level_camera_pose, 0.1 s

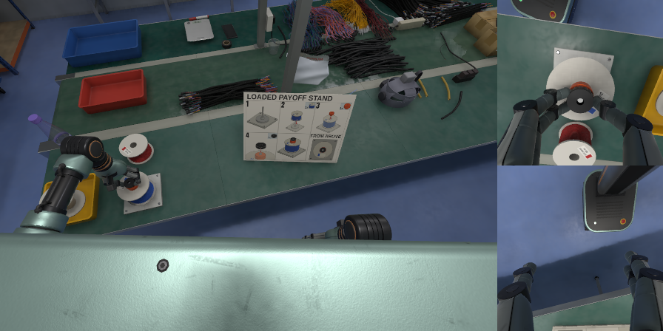R 253 699 78, 0 100 0, -100 0 2, 126, tips 0 -75 146, 12 74 147, -12 74 147. L -440 716 293, 1 100 0, -95 1 -32, 29, tips 0 25 145, 12 -22 147, -12 -20 146. Base. Camera 842, 0 89 45, 100 0 0
R563675269500600500400500502126t500500500i500500500m500500500 L390679323501600500405501468029t500500500i500500500m500500500 B500500500

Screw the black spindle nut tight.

L390679323500600500401500485015t500472488i500524491m500522491
